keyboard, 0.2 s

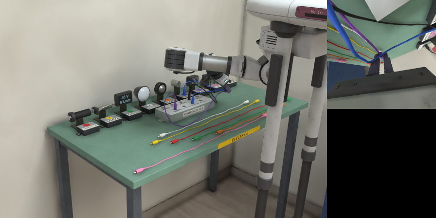R 331 639 1900, 51 76 40, -47 -14 87, 12. Base. Camera 732, 0 37 93, 100 -1 0

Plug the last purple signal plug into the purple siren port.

> a8 r24 w11 e8 j10 x12
